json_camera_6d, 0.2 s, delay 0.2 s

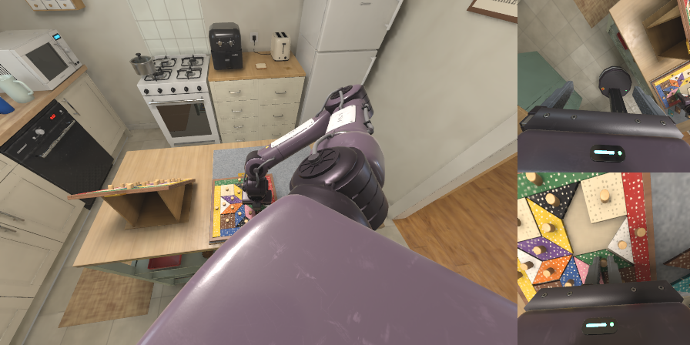R -7 140 745, 0 47 88, 100 1 -1, 13. L -504 173 201, 0 61 79, 54 -66 51, 110. Base. Head -57 52. Camera 718, 0 -61 -79
{"right": {"position": [-0.007, 0.140, 0.745], "rotation": [0.015, -0.885, 0.466, 1.000, 0.014, -0.006], "gripper": 0.013}, "left": {"position": [-0.504, 0.173, 0.201], "rotation": [-0.838, -0.432, 0.332, 0.545, -0.664, 0.512], "gripper": 0.110}, "base": [0.000, 0.000, 0.000], "head": [-0.995, 0.913]}

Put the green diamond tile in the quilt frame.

{"right": {"position": [-0.008, 0.140, 0.745], "rotation": [0.015, -0.887, 0.461, 1.000, 0.014, -0.007], "gripper": 0.032}, "left": {"position": [-0.504, 0.173, 0.201], "rotation": [-0.839, -0.432, 0.332, 0.545, -0.664, 0.512], "gripper": 0.110}, "base": [0.000, 0.000, 0.000], "head": [-0.995, 0.913]}
